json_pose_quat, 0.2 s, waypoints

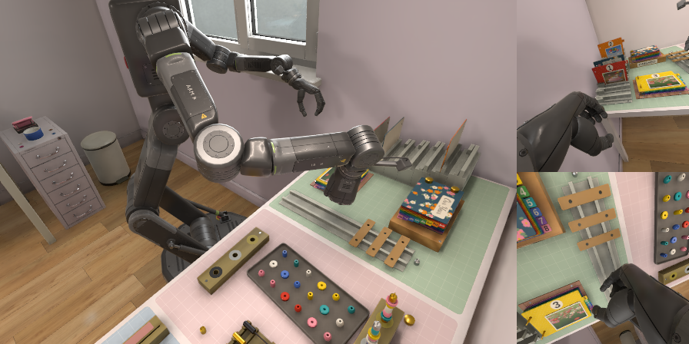R 383 -457 95, 29 77 -57, -41 -44 -80, 17, tips 15 25 124, 15 70 125, 6 44 72, -10 41 63, -22 39 58. L 491 -41 116, -6 -37 -93, -80 58 -18, 31, tips 15 -24 124, 21 -70 125, 4 -69 125, -12 -70 122, -28 -72 109. Base. Camera 1 -998 644, 21 77 -60, 95 -31 -7
{"right": {"position": [0.383, -0.457, 0.095], "rotation": [0.462, -0.848, 0.258, -0.033], "gripper": 0.017, "thumb": [0.015, 0.025, 0.124], "index": [0.015, 0.070, 0.125], "middle": [0.006, 0.044, 0.072], "ring": [-0.010, 0.041, 0.063], "little": [-0.022, 0.039, 0.058]}, "left": {"position": [0.491, -0.041, 0.116], "rotation": [0.113, 0.433, -0.881, 0.155], "gripper": 0.031, "thumb": [0.015, -0.024, 0.124], "index": [0.021, -0.070, 0.125], "middle": [0.004, -0.069, 0.125], "ring": [-0.012, -0.070, 0.122], "little": [-0.028, -0.072, 0.109]}, "base": [0.000, 0.000, 0.000]}

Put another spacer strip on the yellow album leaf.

{"right": {"position": [0.385, -0.477, 0.097], "rotation": [0.383, -0.908, 0.168, -0.009], "thumb": [0.015, 0.024, 0.124], "middle": [0.006, 0.044, 0.074], "ring": [-0.010, 0.041, 0.065], "little": [-0.022, 0.039, 0.059]}, "left": {"middle": [0.004, -0.070, 0.125]}}
